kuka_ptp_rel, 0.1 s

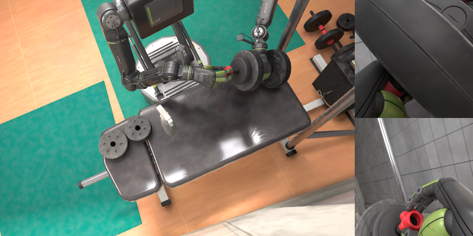R joints 26 10 -33 120 33 -44 51, 460 90 220, 13 92 -37, 87 7 48, 25, tips 15 26 123, 26 63 124, 5 69 126, -10 43 56, -22 42 51. L joints 63 71 -89 114 -37 -15 137, 520 191 90, 42 -57 -71, -82 11 -56, 20, tips 8 -3 125, 20 -38 69, 6 -39 69, -9 -27 67, -20 -30 66. Torso joints 215. Base. Camera 892 -250 1268, -32 6 -95, 47 88 -10

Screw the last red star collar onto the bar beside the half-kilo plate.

R: PTP_REL {A1 -0.01, A2 -0.75, A3 -0.17, A4 0.72, A5 -2.65, A6 -2.54, A7 4.23}
R: GRIP(10.6)
L: PTP_REL {A1 -0.25, A2 -0.05, A3 0.17, A4 -0.08, A5 -0.24, A6 0.01, A7 0.15}
L: GRIP(19.1)
